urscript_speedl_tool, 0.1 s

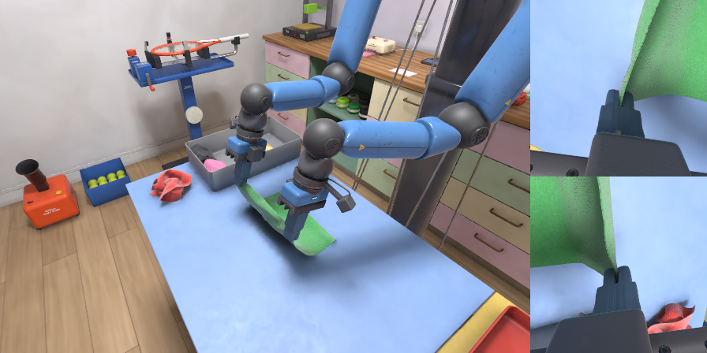R -82 490 611, -23 95 -20, -73 -30 -62, 2. L 42 490 424, -25 95 -18, 77 31 55, 2. Base. Camera 607, -2 62 79, 100 3 0

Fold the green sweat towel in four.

speedl(in_tool([0.007, -0.027, -0.048, -0.10, -0.02, 0.08]), a=5) # right
rq_move(254) # right
speedl(in_tool([-0.002, 0.037, -0.051, 0.10, -0.01, 0.00]), a=5) # left
rq_move(255) # left
set_base([0.000, 0.000, 0.00])
